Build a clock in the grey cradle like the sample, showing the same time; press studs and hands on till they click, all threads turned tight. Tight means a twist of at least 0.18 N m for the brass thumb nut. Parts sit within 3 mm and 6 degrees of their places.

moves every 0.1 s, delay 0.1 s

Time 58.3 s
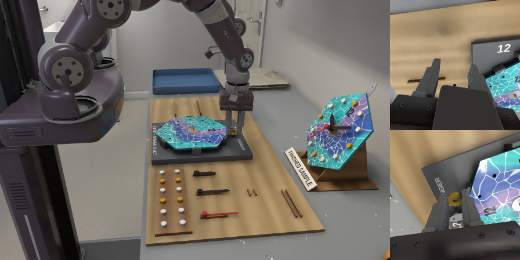C526 R526614472499600500401499486024e484504451 L532604531499600499481499402051e480501525

R474491511500453500500
R473491511500454500500
R473492510501454500500
R473492510501454500500
R474492510500453500500
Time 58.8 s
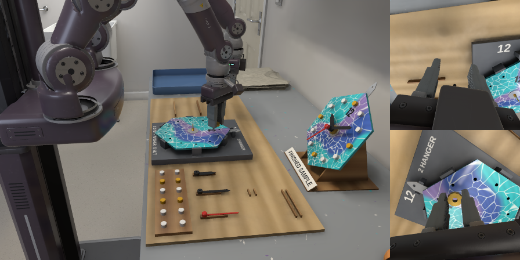C526 R511610478499600500452500413024e476498454 L532604531499600499481499402051e480501525

R474491510500453500500
R474492510500454500500
R474493510500455500500
R476495509500458501500
R483502506500470501500
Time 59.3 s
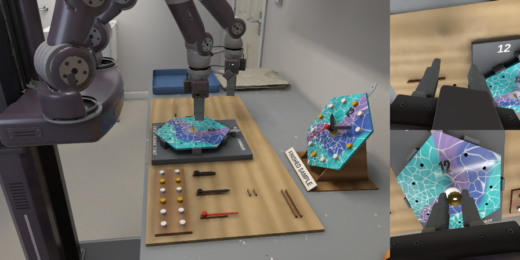C526 R499607483499600500523500403024e467493457 L532604531499600499481499402051e480501525

R490508503500483500500
R495510501
R498507500501498500500
hold
R500500499
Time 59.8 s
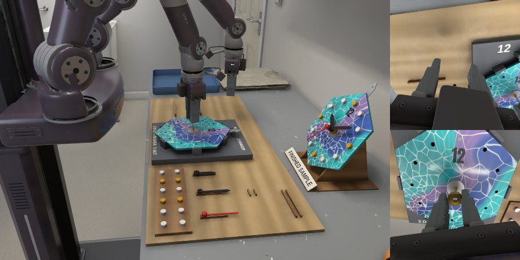C526 R497611484499600500538500407024e468495458 L532604531499600499481499402051e480501525

hold
hold
R500501499
R500503499
R499508499
R499511499
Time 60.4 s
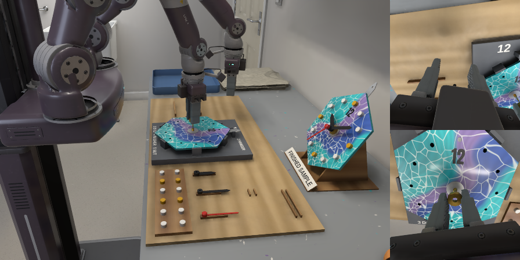C526 R497612484499600500538500407024e469496459 L532604531499600499481499402051e480501525

R499513499
R499512499
R499508499
hold
R499500500
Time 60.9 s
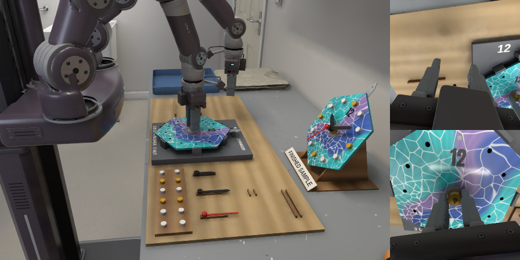C526 R497618484499600500538500407024e471499461 L532604531499600499481499402051e480501525

R499501499
R499502499
R500502499
hold
hold
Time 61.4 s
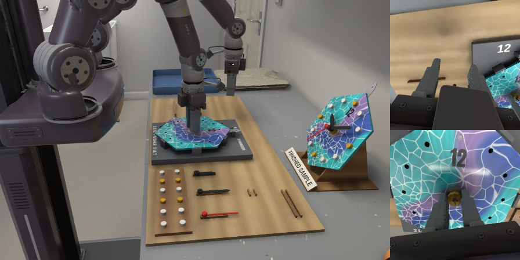C526 R497618484499600500538500407024e471500461 L532604531499600499481499402051e480501525

R499501500501523500500
R499501500501546500500
R499501500500557500500
R499501500500558500500
R499501500501558500500
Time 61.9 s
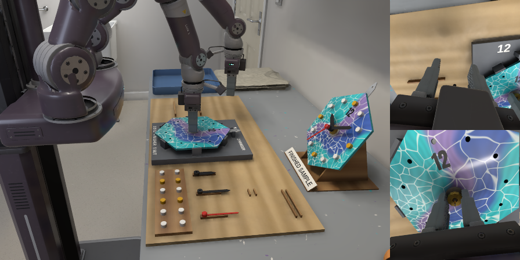C526 R497618484499600500467499406024e471500461 L532604531499600499481499402051e480501525

R499501500501557500500
R499501500500557500500
R499501500500558500500
R499501500501558500500
R499501499501558500500
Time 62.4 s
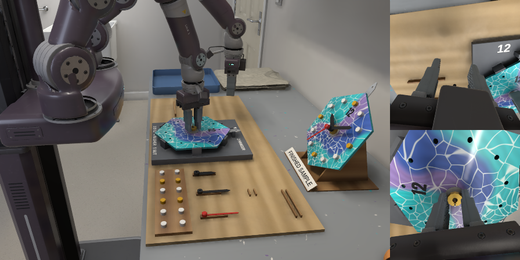C526 R497618484499600500405499469024e471500461 L532604531499600499481499402051e480501525

R499501499500558500500
R499501499500558501500
R499501499500558501500
R499501499500557500500
R499501500500557500500
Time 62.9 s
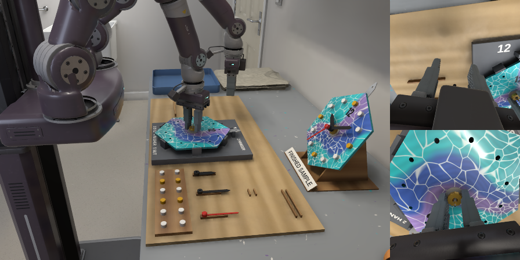C526 R497618484500600500431500573024e471500461 L532604531499600499481499402051e480501525

R499501500501558501500
R499501499501558500500
R499501499500558500500
R499501499500558500500
R499501499501558500500
